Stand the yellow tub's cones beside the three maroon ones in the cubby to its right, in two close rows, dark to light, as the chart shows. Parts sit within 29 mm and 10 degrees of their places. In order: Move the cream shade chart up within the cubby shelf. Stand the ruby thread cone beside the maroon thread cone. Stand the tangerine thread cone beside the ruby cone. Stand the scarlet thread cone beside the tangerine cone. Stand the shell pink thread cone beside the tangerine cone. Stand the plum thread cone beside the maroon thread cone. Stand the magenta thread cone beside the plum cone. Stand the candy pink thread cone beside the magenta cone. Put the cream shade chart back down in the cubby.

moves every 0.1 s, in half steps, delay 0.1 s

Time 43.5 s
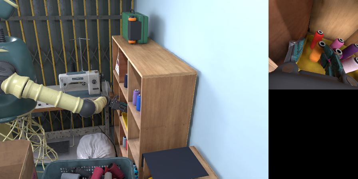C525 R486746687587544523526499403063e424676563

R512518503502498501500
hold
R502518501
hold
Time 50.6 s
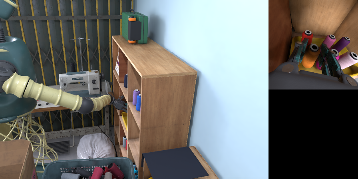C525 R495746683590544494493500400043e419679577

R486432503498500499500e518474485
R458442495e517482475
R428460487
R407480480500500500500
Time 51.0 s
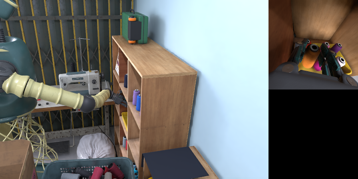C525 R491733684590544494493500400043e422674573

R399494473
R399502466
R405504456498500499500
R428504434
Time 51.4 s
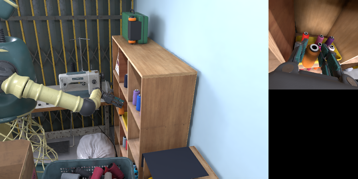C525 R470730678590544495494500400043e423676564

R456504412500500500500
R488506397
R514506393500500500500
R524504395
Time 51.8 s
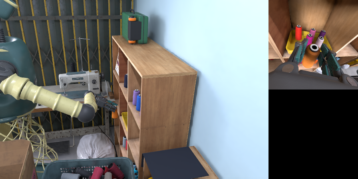C525 R459731661590544496495500400043e425677547

R526504396500498500500
R525504394e498484393
R525504394e492484394
R527504395498498499500e489480399
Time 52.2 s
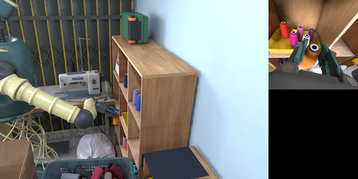C525 R465732638590544497497501400043e426673524

R528504397
R526504396
R527502395500498500500
R528502397
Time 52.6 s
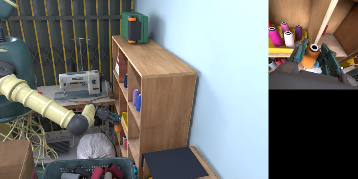C525 R471733615590544498498500400043e423668502

R532504398
R539506402499498502500
R549508405
R559508412500498500500
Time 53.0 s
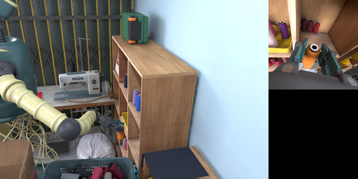C525 R478734593590544499499500400043e418661483

R568508420e474480447
R576510429500498500500
R583512438
R591514451500498500500
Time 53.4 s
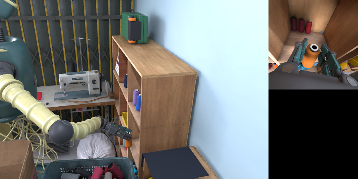C525 R493736575590544500501500400043e412656471

R595516460
R599514472500498500500
R602514478
R604514484
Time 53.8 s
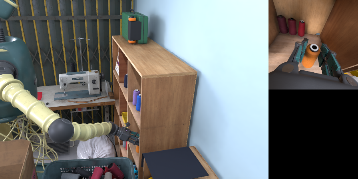C525 R514739565590544501502500400043e414654472

R604516487500498500500
R602516490
R596514489
R585512491
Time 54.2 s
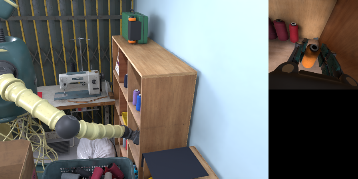C525 R537743561590544502503500400043e419655481

R571510492
R549506497
R529504499
R512502503
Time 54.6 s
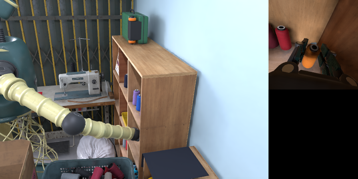C525 R553745559590544503503500400043e423657491

hold
R499498502
R499498502500498500500
hold
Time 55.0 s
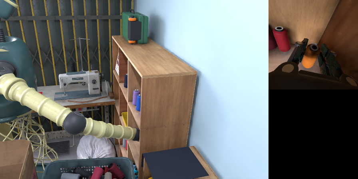C525 R555746559590544503503500400043e424657492

hold
hold
hold
R513500501
R529502502
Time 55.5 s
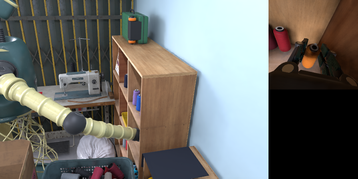C525 R555746559590544503504500400043e424657492

R542506505
R548506506500502500500
R547502503
R543502503
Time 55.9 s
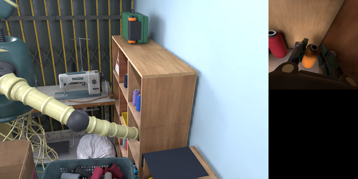C525 R565747560590544503503500400043e426659500

R536504503
R531506503
R521508501
R508510502
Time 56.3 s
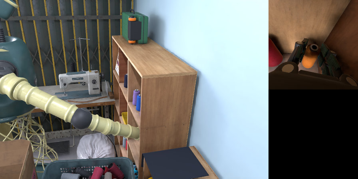C525 R573748560590544503503500400043e428662510

R502510501
hold
hold
R502510501497500501510
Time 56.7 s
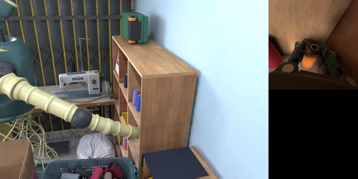C525 R573748560590544503503500400043e428663513

R502508501500500500506
R500508500500500500500
hold
hold
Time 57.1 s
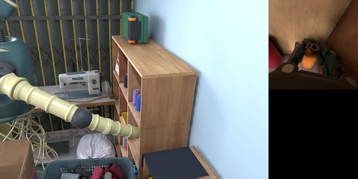C525 R573748560590544503503500400043e428663512

hold
R501502503
hold
hold
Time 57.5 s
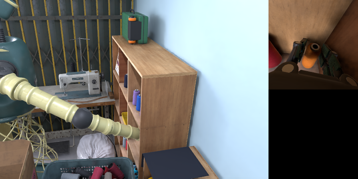C525 R573750560590544503503500400049e428663513

hold
hold
R481492500
R458484500
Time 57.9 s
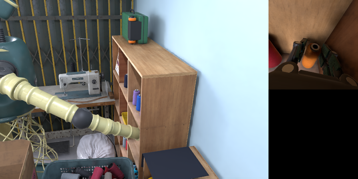C525 R573749560590544503503500400049e428663513

R441478497
R428476498e480480417
R415478504
R403482509500498500500
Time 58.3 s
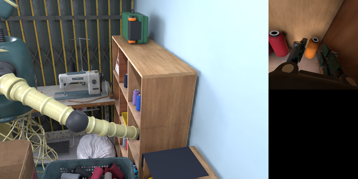C525 R559745560590544502503500400049e425658498

R397482512
R391484513
R392486516
R392486516500498500500
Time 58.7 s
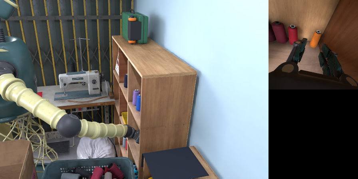C525 R536741562590544503504500400049e420655482

R392486516
R391486517
R391486525500498500500
R396486532
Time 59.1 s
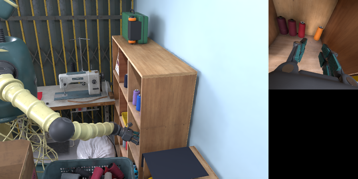C525 R512738566590544504505500400049e414653472

R400488544
R405490555500498500500e497520505
R411492568
R420492577
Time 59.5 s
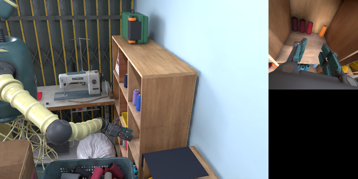C525 R491736576590544506506500400049e412655469

R431494589500498500500
R440496597
R453498600
R461498605500498500500
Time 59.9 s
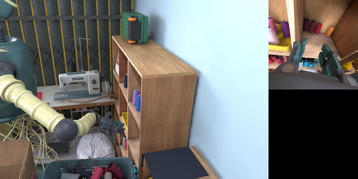C525 R477734596590544507508500400049e416660479

R469498608e525534588
R472498607500498500500
R472502607
R472500610500498500500
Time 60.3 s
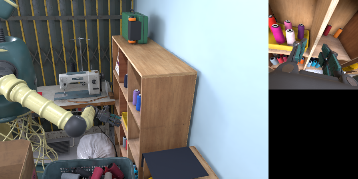C525 R470734619589544508509500400049e422667499

R474498608
R474498608500498500500
R472500607500496500500
R472500607
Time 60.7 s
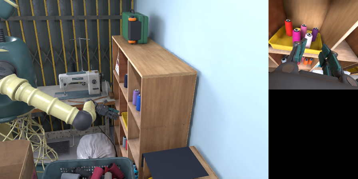C525 R464734643589544509510500401049e426672521

R472500607
R478500609500498500500
R498500607500496500500
R524500599
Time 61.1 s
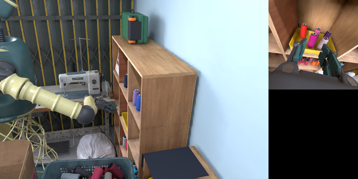C525 R459735666589544510512499401049e426676543

R558500578e494500564
R586502555
R602504537502496501500
R604500526
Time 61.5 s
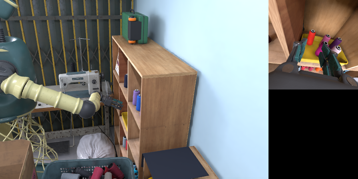C525 R473735682589544511512499401049e424676560

R593500520
R577502517
R555500510
R535498505
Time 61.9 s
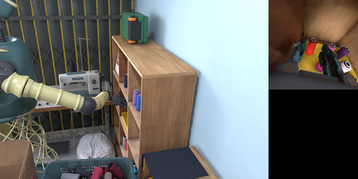C525 R492736687589544512513500401049e425673566

R516498501501498498500
hold
R501500498
hold
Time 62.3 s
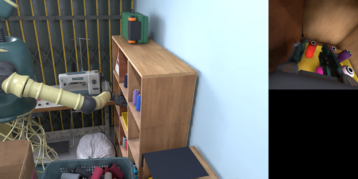C525 R495736687589544513514500401049e425672568

R503502499500500500513
R513510501
R528522503
R542534505
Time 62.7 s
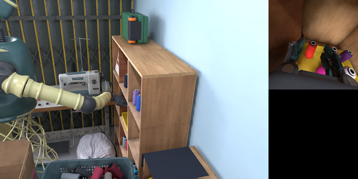C525 R497737688589544513514500401062e424672568

R548540506
R548538506
R540532503
R528522503
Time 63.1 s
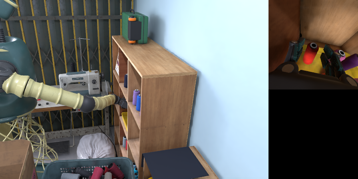C525 R508745689589544512514500401062e421675575

R520516503
R510508504
R502502501
hold
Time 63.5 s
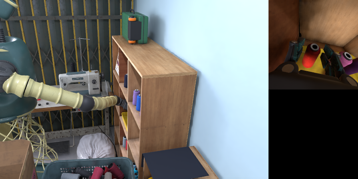C525 R511748689589544513514500401062e419676579

hold
R500498500500500500468
hold
R500500500
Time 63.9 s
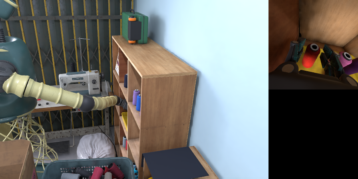C525 R511748689589544513514500401051e420676579

hold
hold
hold
R498480499
R492460498
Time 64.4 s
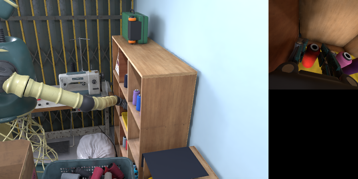C525 R511748689589544513514500401044e420676579

R469446493
R440446487
R425452480498500499500e519490446
R417460479e513498449
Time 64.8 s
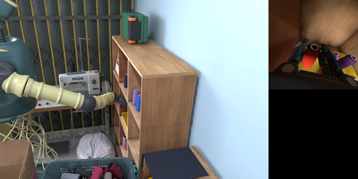C525 R502737687589544513514500401044e424671571

R408474478
R401484477
R398492475
R395498473500500500500
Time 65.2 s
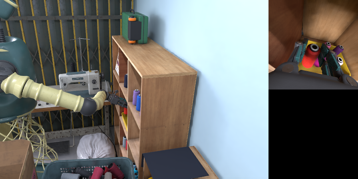C525 R482731682589544513515500401044e426671560

R399502462
R412500448500500500500
R441502424
R473504403500500500500
